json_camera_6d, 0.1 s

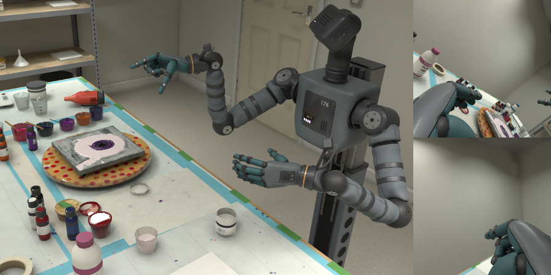R -182 -183 1360, -66 69 -30, -74 -66 11, 72, tips 15 -12 123, 15 106 124, 6 43 74, -10 40 66, -21 39 60. L 130 48 1204, -54 -36 77, 84 -16 51, 96, tips 15 12 123, 21 -106 124, 4 -106 125, -13 -107 122, -28 -104 102. Camera 873, 4 -89 -46
{"right": {"position": [-0.182, -0.183, 1.360], "rotation": [0.123, -0.290, -0.949, -0.743, -0.661, 0.106], "gripper": 0.072, "thumb": [0.015, -0.012, 0.123], "index": [0.015, 0.106, 0.124], "middle": [0.006, 0.043, 0.074], "ring": [-0.010, 0.040, 0.066], "little": [-0.021, 0.039, 0.060]}, "left": {"position": [0.130, 0.048, 1.204], "rotation": [0.060, -0.921, -0.386, 0.842, -0.161, 0.515], "gripper": 0.096, "thumb": [0.015, 0.012, 0.123], "index": [0.021, -0.106, 0.124], "middle": [0.004, -0.106, 0.125], "ring": [-0.013, -0.107, 0.122], "little": [-0.028, -0.104, 0.102]}}

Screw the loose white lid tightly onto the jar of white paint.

{"right": {"position": [-0.205, -0.105, 1.351], "rotation": [0.103, -0.109, -0.989, -0.843, -0.537, -0.029], "gripper": 0.071, "thumb": [0.015, -0.012, 0.123], "index": [0.016, 0.106, 0.124], "middle": [0.006, 0.043, 0.074], "ring": [-0.010, 0.040, 0.066], "little": [-0.021, 0.039, 0.060]}, "left": {"position": [0.131, 0.048, 1.204], "rotation": [0.061, -0.921, -0.385, 0.842, -0.160, 0.515], "gripper": 0.096, "thumb": [0.015, 0.012, 0.123], "index": [0.021, -0.106, 0.124], "middle": [0.004, -0.106, 0.125], "ring": [-0.013, -0.107, 0.122], "little": [-0.028, -0.104, 0.102]}}
